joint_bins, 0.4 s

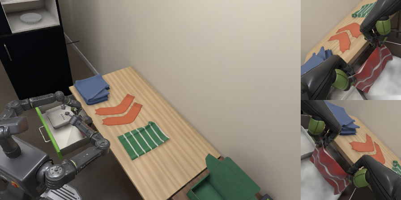R joints 74 17 -87 93 38 -82 87, 538 0 836, 1 6 -100, 99 -12 1, 0, tips 15 37 124, 21 51 126, 6 53 126, -12 47 122, -28 49 109. L joints 70 34 -74 72 84 -54 -13, 604 131 836, -4 -4 -100, -69 73 0, 0, tips 16 -32 124, 21 -46 124, 3 -45 124, -13 -47 121, -28 -49 109. Torso joints 369. Base. Camera -212 -708 2217, 67 20 -72, 42 -90 14

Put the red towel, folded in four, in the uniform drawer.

119 124 123 136 118 122 140 0 128 128 128 128 128 128 128 128 128 128 128 128 128 128 128 118 143 127 148 122 136 134 0 128 128 128 128 128 128 128 128 128 128 128 128 128 128 128 128 128 128 128
